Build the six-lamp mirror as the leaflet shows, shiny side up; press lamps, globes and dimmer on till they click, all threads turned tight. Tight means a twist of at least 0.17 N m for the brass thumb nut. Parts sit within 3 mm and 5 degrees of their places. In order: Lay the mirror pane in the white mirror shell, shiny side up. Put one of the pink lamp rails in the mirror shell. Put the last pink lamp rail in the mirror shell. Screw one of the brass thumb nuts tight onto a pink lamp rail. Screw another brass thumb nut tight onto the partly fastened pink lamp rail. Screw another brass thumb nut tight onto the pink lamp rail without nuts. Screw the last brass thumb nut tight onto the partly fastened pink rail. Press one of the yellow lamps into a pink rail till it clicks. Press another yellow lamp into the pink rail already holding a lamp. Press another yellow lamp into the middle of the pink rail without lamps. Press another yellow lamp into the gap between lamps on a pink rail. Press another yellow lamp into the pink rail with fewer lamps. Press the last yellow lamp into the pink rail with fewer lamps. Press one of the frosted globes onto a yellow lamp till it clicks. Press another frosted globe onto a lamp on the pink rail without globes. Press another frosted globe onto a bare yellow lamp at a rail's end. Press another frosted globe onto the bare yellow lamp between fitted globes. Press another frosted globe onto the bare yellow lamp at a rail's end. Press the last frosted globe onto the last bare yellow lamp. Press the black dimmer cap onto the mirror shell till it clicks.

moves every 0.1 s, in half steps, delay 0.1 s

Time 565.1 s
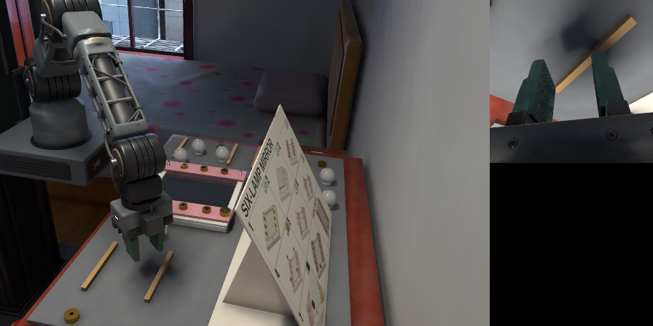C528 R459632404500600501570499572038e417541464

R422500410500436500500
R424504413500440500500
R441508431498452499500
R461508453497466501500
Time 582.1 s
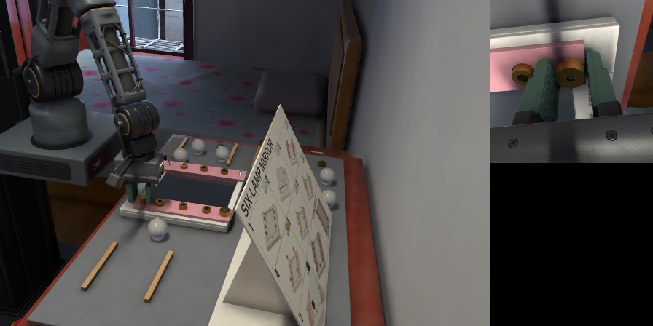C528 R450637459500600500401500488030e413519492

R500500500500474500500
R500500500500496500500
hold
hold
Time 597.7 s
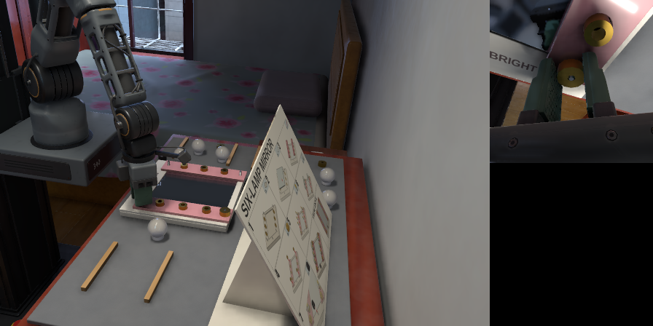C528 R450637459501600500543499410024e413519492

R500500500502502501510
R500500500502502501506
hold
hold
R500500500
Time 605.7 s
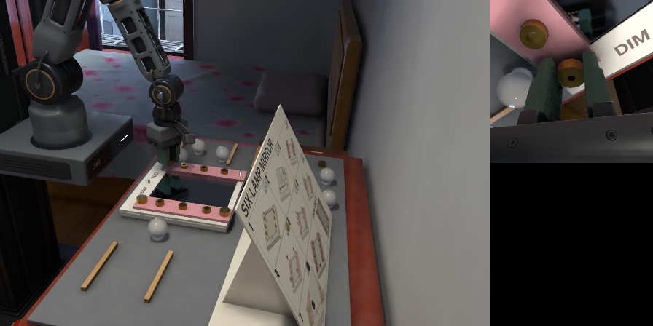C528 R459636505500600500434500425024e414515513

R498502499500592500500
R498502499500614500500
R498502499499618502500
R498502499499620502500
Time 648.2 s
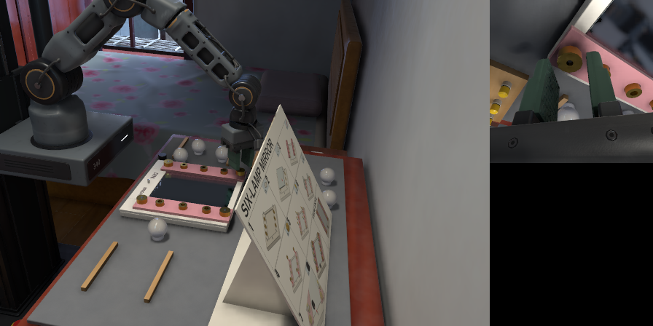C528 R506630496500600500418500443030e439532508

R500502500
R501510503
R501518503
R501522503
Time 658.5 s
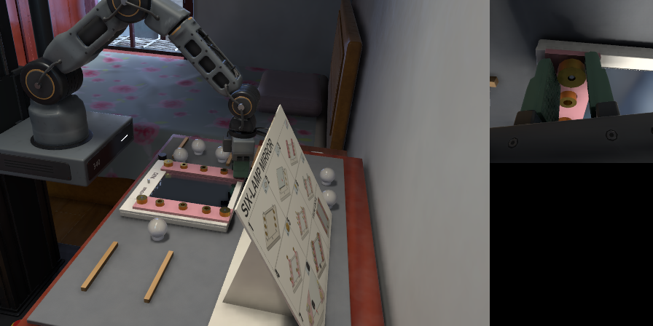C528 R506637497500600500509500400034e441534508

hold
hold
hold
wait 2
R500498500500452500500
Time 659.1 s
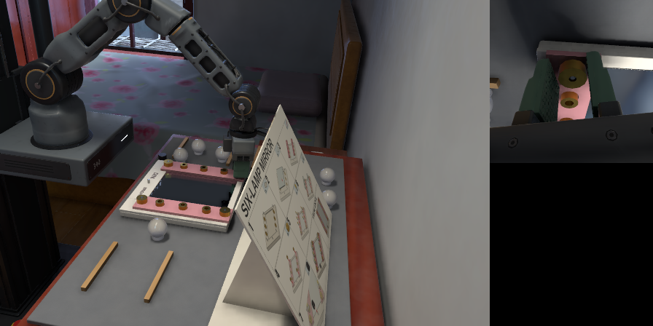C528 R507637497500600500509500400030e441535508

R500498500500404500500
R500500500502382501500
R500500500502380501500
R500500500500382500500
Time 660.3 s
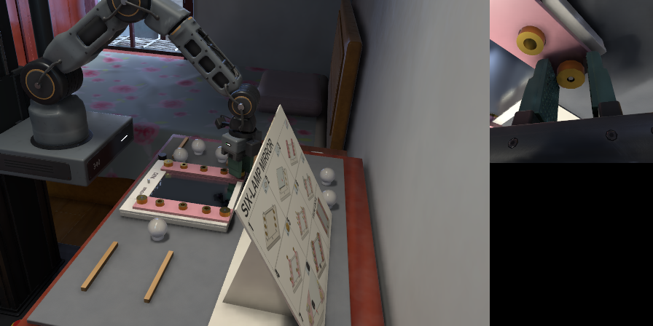C528 R507636497500600500541500591030e441534508

R500500500502382501500
R498500499502382501500
R500500500500382500500
R500500500500380500500
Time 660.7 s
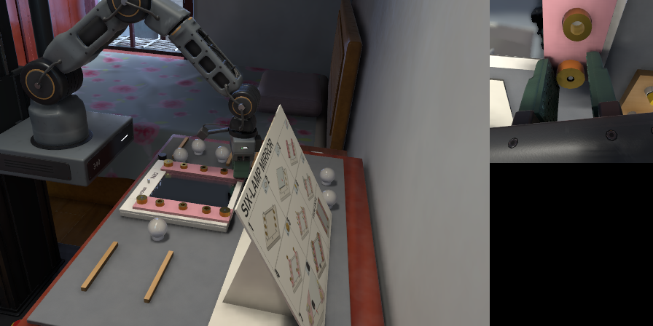C528 R507636497500600500457500590030e441535508

R500500500500380500500
R500500500500382500500
R500500500500382500500
R500498500502380501500
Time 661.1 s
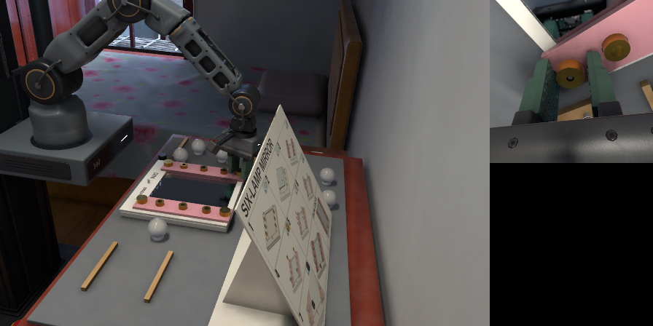C528 R506636497500600500406500535030e441535508

R500500500502380501500
R501500498503382499500
R500500500501390498485
R500500500500428500500
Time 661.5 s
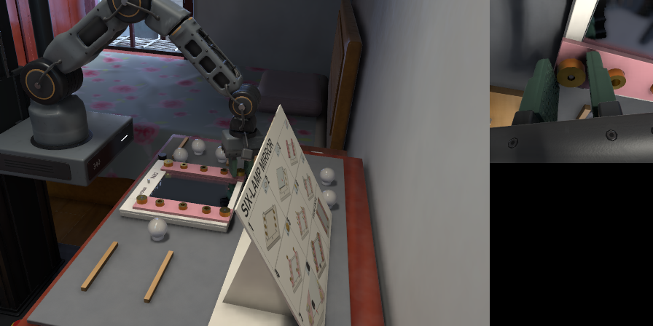C528 R507636496500600500415500447030e441535508

hold
R500500500500496500500
hold
hold
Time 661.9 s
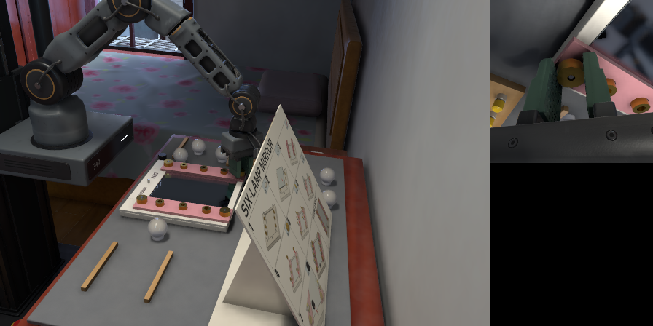C528 R506636497500600500418500442024e441535508

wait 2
R500500500500548500500
R500500500500598500500
R500500500498618499500
R500500500498618499500
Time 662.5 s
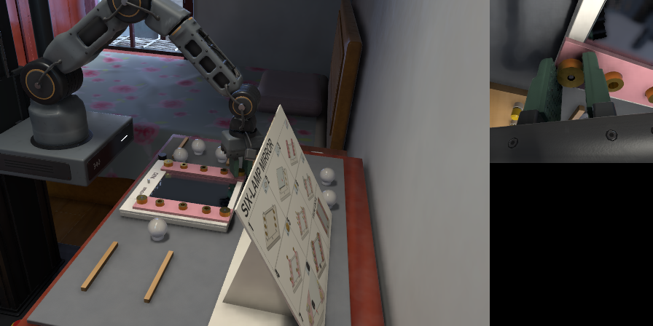C528 R507637497500600500401500484024e441535508

R500500500500618500500
R500500500500620500500
R498500499499620502500
R498500499499618502500
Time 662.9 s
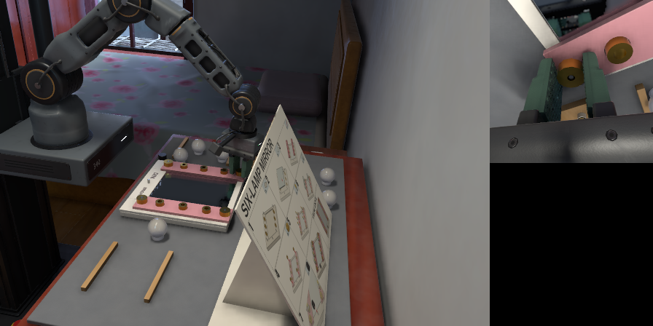C528 R507637497500600500424500565024e441535508

R498500499497618501500
R497500501497620501500
R497500501500618500500
R497500501500618500500
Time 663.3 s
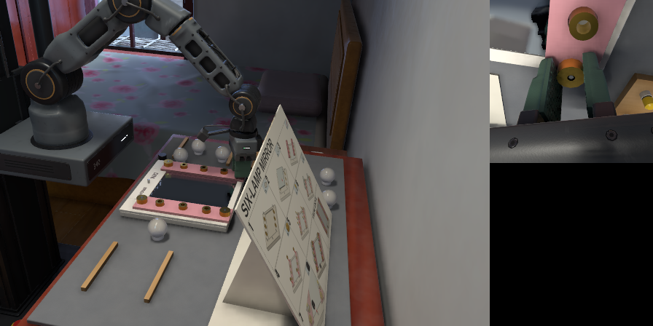C528 R507637496500600500501500600024e441535508

R497500501499620502500
R497500501499620502500
R499500502499620502500
R499500502499618502500
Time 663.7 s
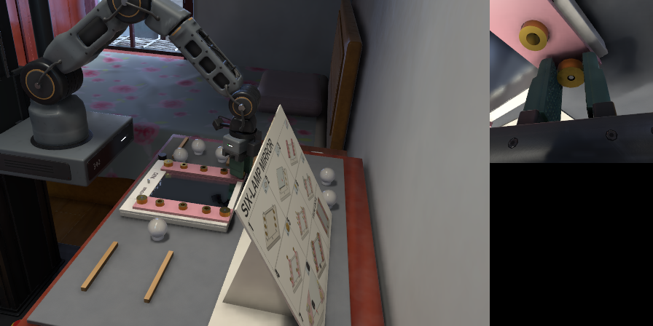C528 R507637496500600500577500563024e441535508

R499500502499618502500
R499500502499618502500
R499500502499620502500
R499500502499620502500
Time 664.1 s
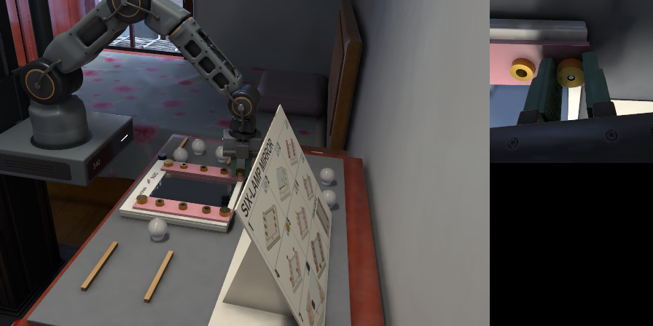C528 R507637496500600500598500482024e441535508

R501500503499618502500
R501500503499618502500
R501500503500618500500
R501500503498612499510
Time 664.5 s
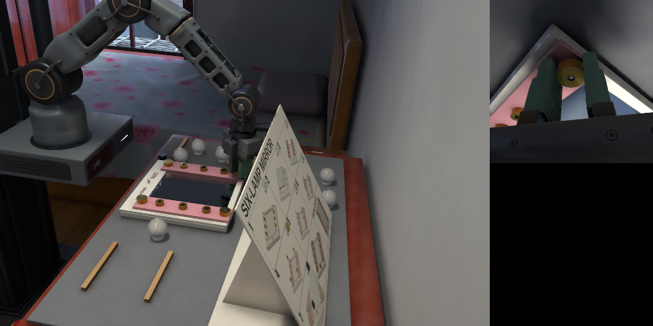C528 R506637496500600500549500413024e441535508

R502500501498572499506
hold
R502498501500504500500
hold
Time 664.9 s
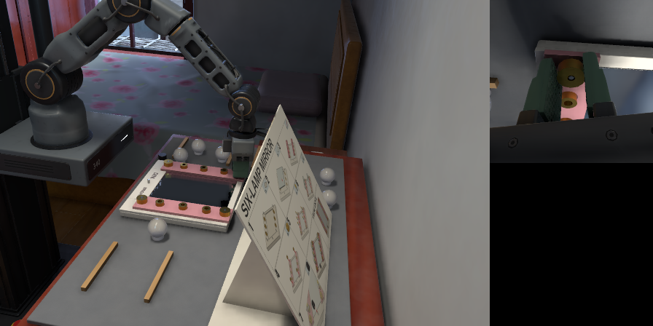C528 R507637496500600500509500400032e441535508

R500500500
hold
hold
R500500500500452500500
R500500500500402500500
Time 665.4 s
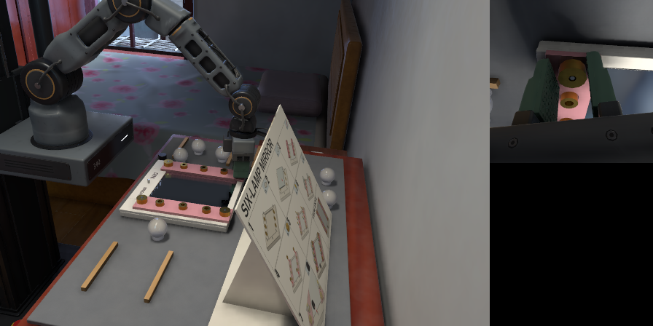C528 R507637497500600500522500402030e441535508

R500500500500382500500
R500500500502382501500
R500500500502380501500
R500500500503380499500
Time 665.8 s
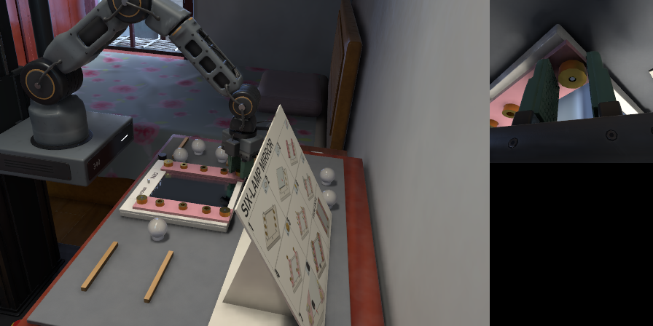C528 R507637497500600500593500464030e441535508

R500500500501382498500
R500498500500382500500
R500500500500382500500
R500500500502382501500
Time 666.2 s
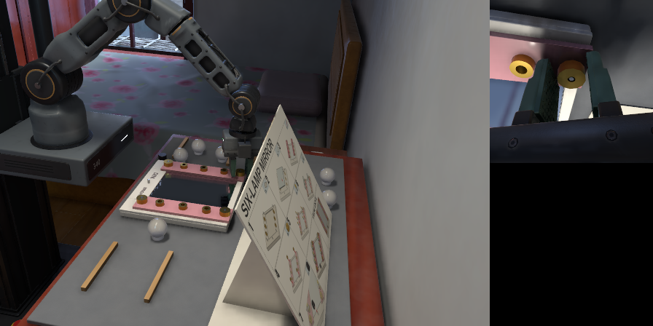C528 R507637497500600500588500548030e441535508

R498500499502382501500
R500500500500380500500
R500500500500380500500
R500500500502382501500
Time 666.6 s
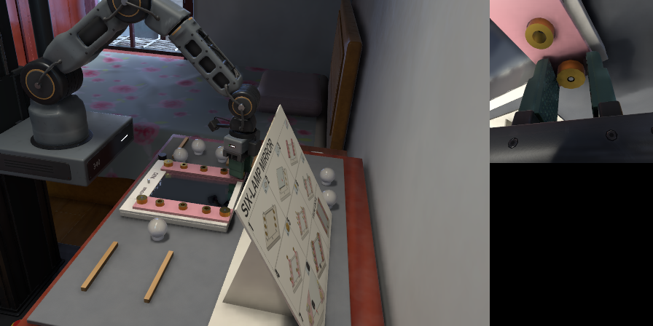C528 R507637497500600500530500595030e441535508

R500500500502382501500
R500500500500382500500
R500500500501380498500
R500500500503380499500
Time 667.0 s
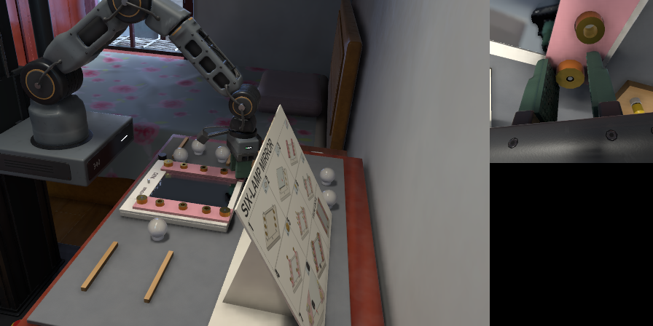C528 R507637497500600500447500585030e441535508

R501500498502380501500
R500500500500382500500
R500500500500382500500
R500498500500382500500
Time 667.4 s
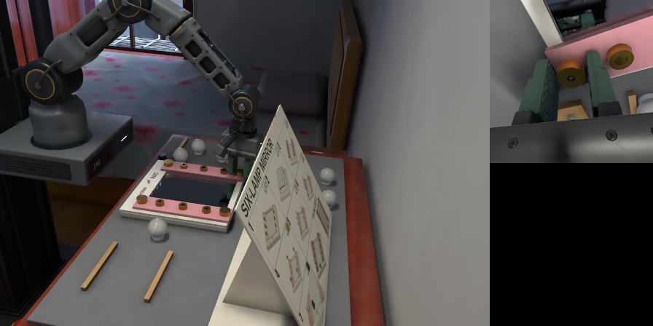C528 R507637496500600500400500503030e441535508

R500500500500380500500
R500500500501388498485
R500500500501430498500
R500500500500474500500
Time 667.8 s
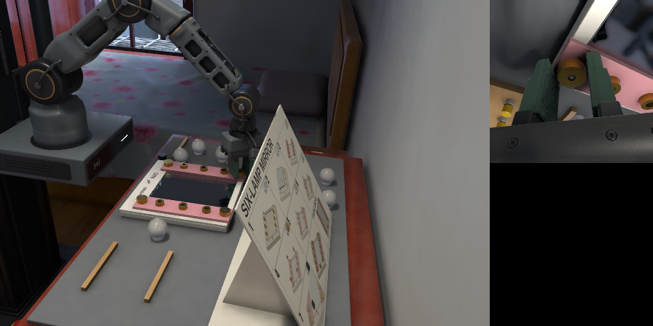C528 R507637497501600500417500444030e441535508

hold
R500500500
hold
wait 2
R500500500500548500500
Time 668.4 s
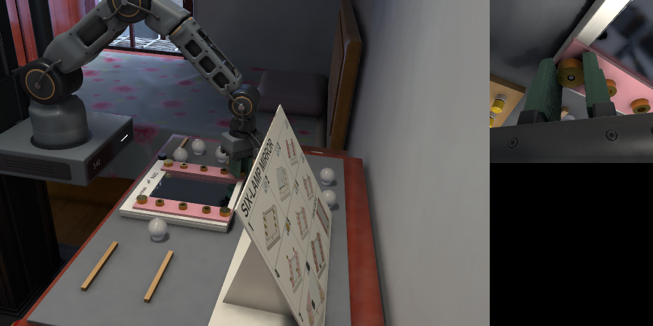C528 R506637497500600500418500442024e441535508

R500500500500598500500
R500500500500618500500
R500500500500618500500
R500500500500618500500
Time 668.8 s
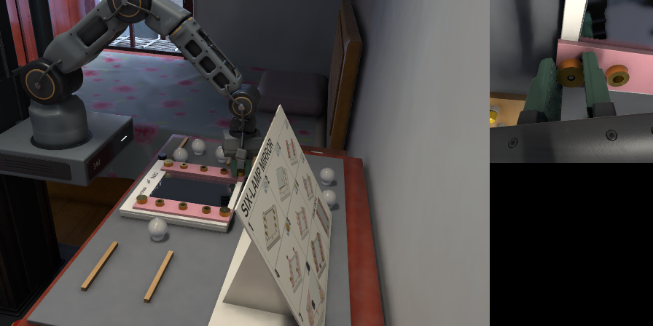C528 R507637497500600500401500516024e441535508

R500500500498618499500
R498500499497618501500
R498500499499620502500
R498500499500620500500
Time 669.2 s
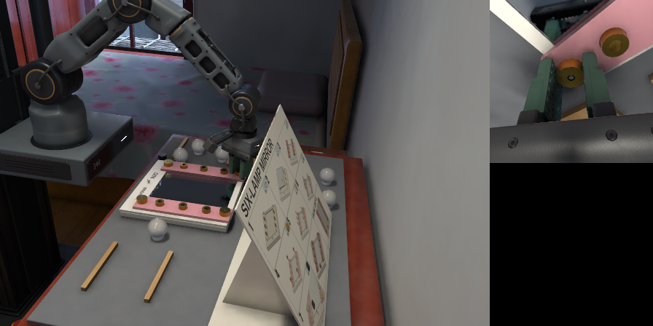C528 R507637496500600500439500579024e441535508

R497500501500620500500
R497500501499618502500
R497500501499618502500
R497500501497618501500
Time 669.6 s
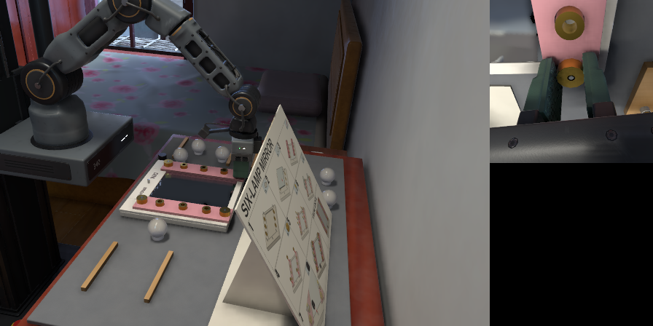C528 R507637496500600500522500598024e441535508

R497500501497620501500
R499500502499620502500
R499500502499620502500
R499500502499618502500
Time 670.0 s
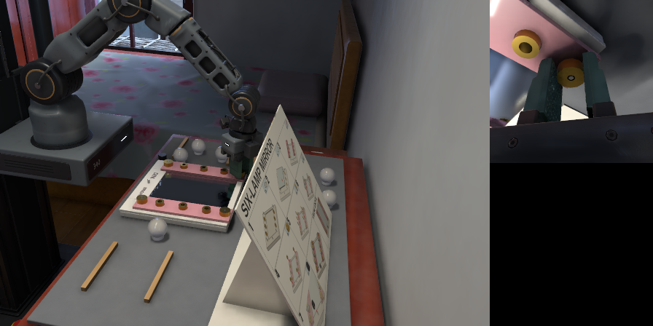C528 R507637496500600500589500545024e441535508

R499500502499618502500
R499500502500620500500
R499500502500620500500
R501500503499618502500
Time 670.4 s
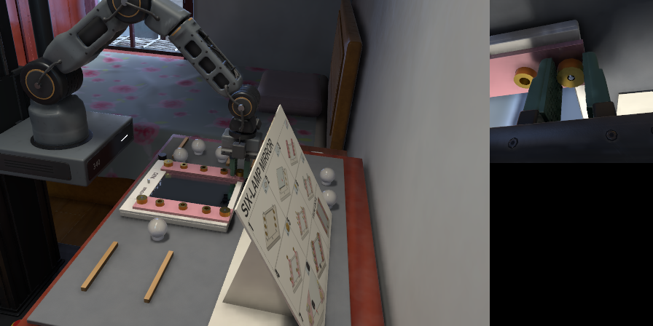C528 R506637496500600500587500451024e441535508

R501500503499618502500
R501500503500620500500
R501500503498612499510
R502500501498570499506
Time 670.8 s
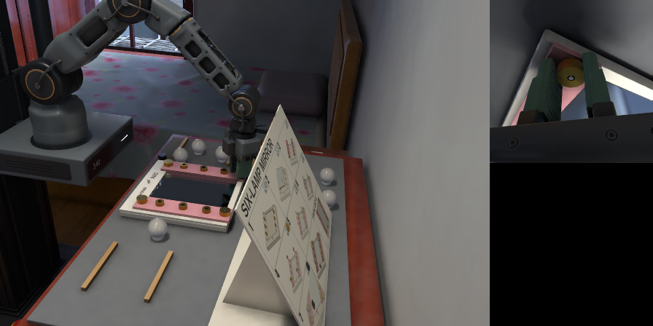C528 R506637496500600500520500402024e441535508

R502500501500526500500
hold
hold
hold
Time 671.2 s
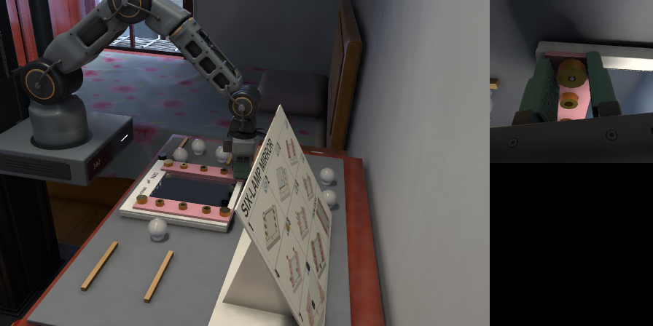C528 R507637497500600500509500400030e441535508

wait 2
R500498500500452500500
R500498500500402500500
R500500500500382500500
R500500500500382500500
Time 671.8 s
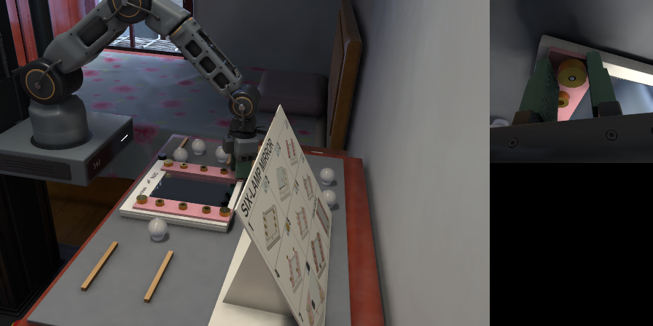C528 R507637497500600500552500414030e441535508

R500500500502382501500
R500500500502382501500
R500500500503380499500
R500500500503380499500
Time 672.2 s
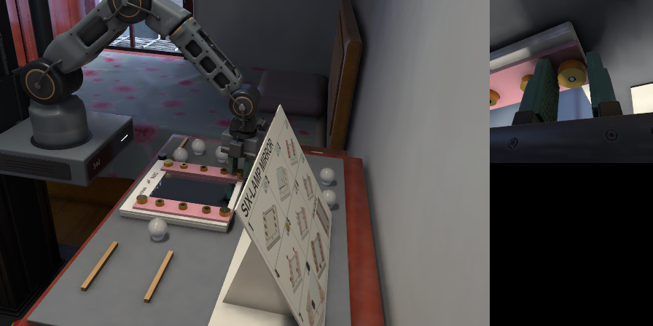C528 R507637497500600500599500484030e441535508

R500500500500380500500
R500500500500382500500
R500500500500382500500
R498500499502382501500
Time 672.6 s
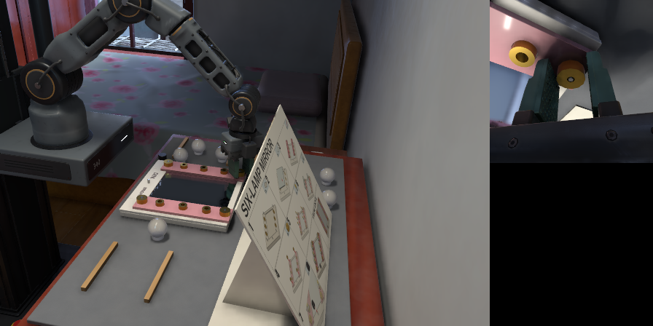C528 R507637497500600500568500573030e441535508

R500500500502380501500
R500500500502380501500
R500500500500382500500
R500500500501380498500
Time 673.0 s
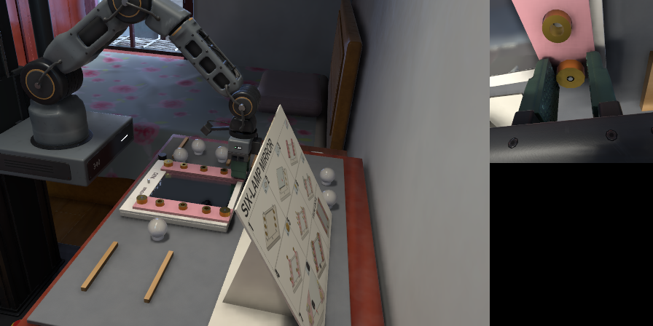C528 R507637497500600500498500600030e441535508

R500500500501380498500
R500500500500382500500
R500500500500382500500
R500500500502382501500
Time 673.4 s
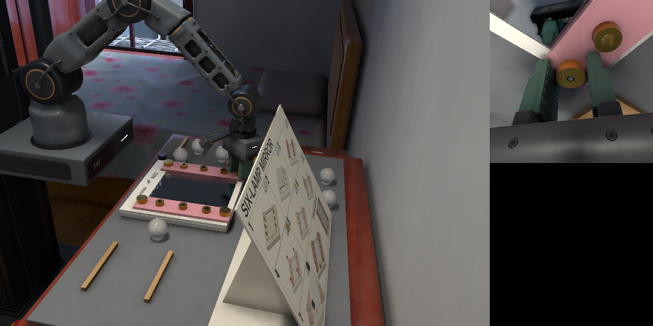C528 R507637497500600500416501554030e441535508

R498500499502382501500
R500500500500380500500
R500500500500380500500
R500498500500390500485
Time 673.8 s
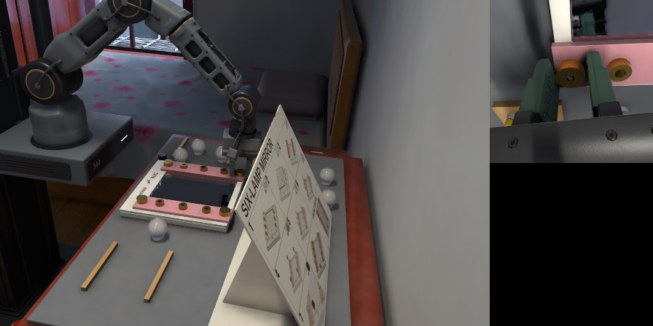C528 R507637497500600500402500481030e441535508

R500500500500430500500
R500500500500472500500
hold
hold
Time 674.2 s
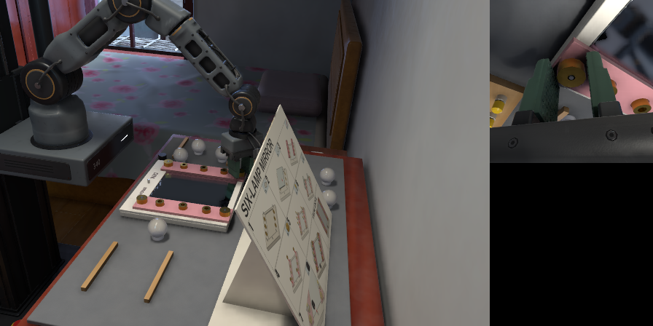C528 R506637497500600500419500442024e441535508

hold
hold
hold
R500500500500548500500
R500500500500594500500
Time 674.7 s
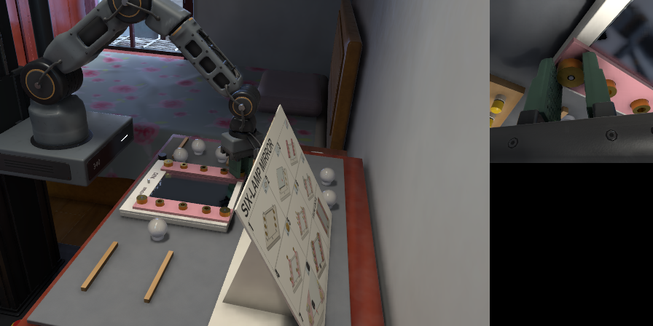C528 R506637497500600500412500453024e441535508

R500500500500612500500
R500500500498614499500
R500500500498616499500
R498500499498614499500
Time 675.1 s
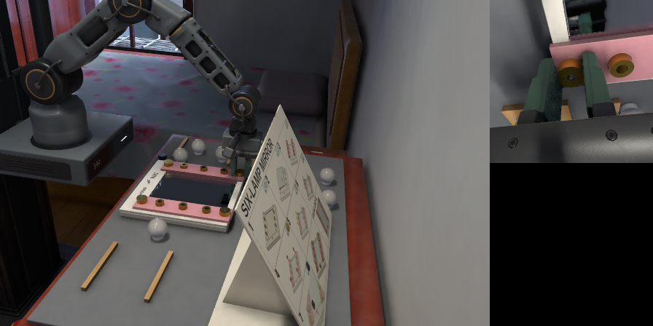C528 R507637497500600500410500543024e441535508

R498500499500614500500
R498500499500614500500
R498500499499614502500
R497500501499614502500
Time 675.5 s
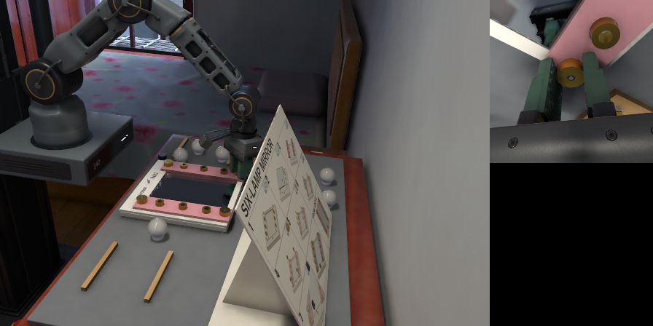C528 R507637496500600500471500596024e441535508

R497500501497614501500
R497500501497614501500
R497500501499614502500
R497500501500616500500
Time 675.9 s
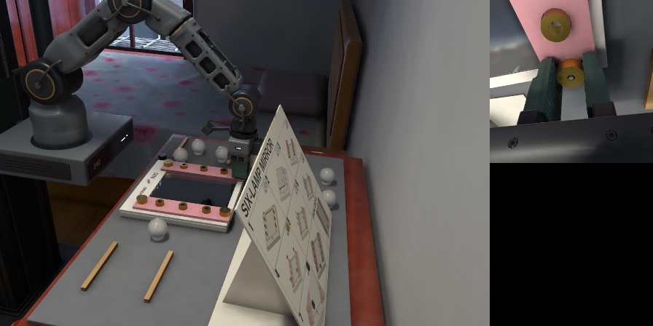C528 R507637496500600500543500590024e441535508

R497500501499614502500
R498500503499614502500
R498500503499614502500
R498500503499614502500
